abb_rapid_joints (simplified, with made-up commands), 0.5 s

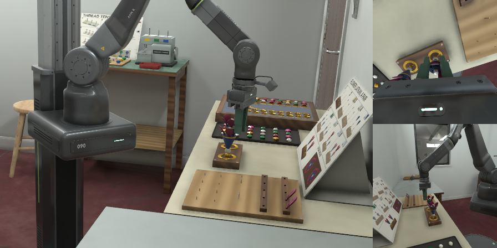R joints -46 42 88 0 50 19, 453 307 107, 0 0 -100, 45 -89 0, 23. Torso joints 462. Base. Camera 1569 -739 538, -77 58 -27, 59 81 6
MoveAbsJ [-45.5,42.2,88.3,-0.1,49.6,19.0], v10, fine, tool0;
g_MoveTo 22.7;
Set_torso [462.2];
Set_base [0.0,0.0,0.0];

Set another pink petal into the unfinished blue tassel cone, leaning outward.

MoveAbsJ [-45.6,42.1,88.5,-0.4,49.4,19.4], v10, fine, tool0;
g_MoveTo 37.7;
Set_base [0.2,-0.1,0.0];
